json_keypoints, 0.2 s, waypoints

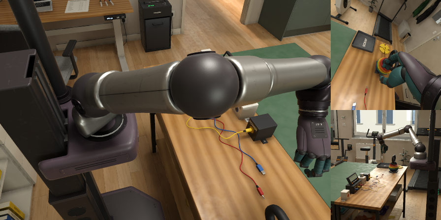R 556 -271 283, 7 -1 -100, -31 -95 -1, 28, tips 15 25 124, 24 68 126, 7 68 125, -10 40 66, -21 39 60. Base. Camera 106 -487 816, 20 67 -71, 96 -28 1
{"arm": {"points": [547.3, -268.8, 403.0, 563.6, -247.8, 283.6, 548.7, -293.2, 283.2], "thumb": [15.2, 25.2, 124.1], "index": [23.9, 68.1, 125.6], "middle": [6.5, 68.1, 125.3], "ring": [-9.8, 40.5, 65.9], "little": [-21.0, 39.4, 59.6]}, "base": [0.0, 0.0, 0.000]}

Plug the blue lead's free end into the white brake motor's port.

{"arm": {"points": [557.9, -228.8, 360.2, 578.7, -212.3, 240.7, 553.2, -252.8, 240.3], "thumb": [15.3, 25.2, 124.1], "middle": [6.5, 68.1, 125.2], "ring": [-9.8, 40.6, 65.6], "little": [-20.7, 39.4, 59.6]}}
